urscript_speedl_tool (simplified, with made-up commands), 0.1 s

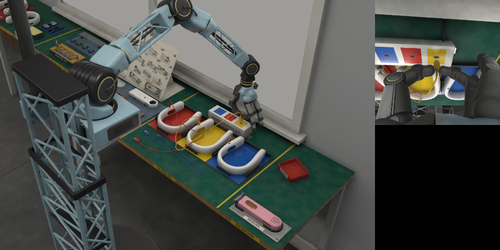R 273 1391 1823, -6 99 -11, 71 -3 -70, 8, tips 0 -18 158, 30 100 174, 0 13 161, -30 100 174. Base. Camera 1489, 0 62 78, 100 0 0

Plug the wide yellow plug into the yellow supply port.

speedl(in_tool([0.004, 0.002, -0.001, 0.01, -0.08, 0.00]), a=5)
rq_move(255)
set_thumb([0.000, 0.000, 0.000])
set_index([0.000, 0.000, 0.000])
set_middle([0.000, 0.000, 0.000])
set_ring([0.000, 0.000, 0.000])
set_base([0.000, 0.000, 0.00])
